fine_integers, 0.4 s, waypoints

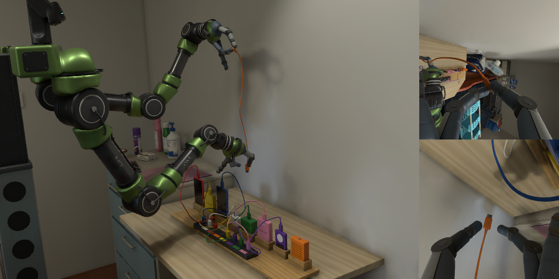R 728 -54 235, 56 34 -75, -71 66 -24, 65, tips 0 -21 145, 12 102 130, -12 21 147. L 705 -45 697, 23 -82 -53, 0 -54 84, 48, tips 0 10 146, 12 -103 128, -12 -6 145. Base. Camera -201 -1519 748, 46 86 -23, 88 -48 -5
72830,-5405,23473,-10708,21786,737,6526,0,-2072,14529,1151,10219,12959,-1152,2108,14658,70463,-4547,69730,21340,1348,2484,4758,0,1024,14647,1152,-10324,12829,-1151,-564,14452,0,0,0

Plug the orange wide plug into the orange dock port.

75241,-4123,22102,-10998,21493,952,6570,0,-2112,14591,1152,10362,12795,-1152,2105,14663,70467,-4538,69733,21333,1347,2486,3214,0,63,14324,1152,-10337,12818,-1152,1366,13340,1,3,0
